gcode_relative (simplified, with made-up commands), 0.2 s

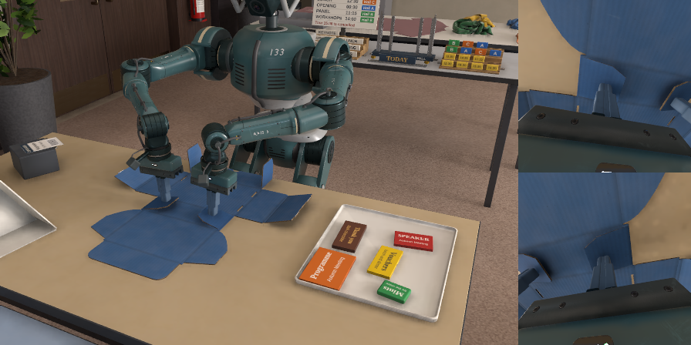R 554 -76 28, 0 6 -100, -1 -100 -6, 0. L 557 76 25, 1 -8 -100, -1 -100 8, 0. Base. Camera 1531 695 709, -80 -40 -45, -44 90 -1

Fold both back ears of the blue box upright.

T1 G91 G1 X-0.3 Y2.3 Z-8.2
T2 G91 G1 X0.7 Y-2.5 Z-7.5
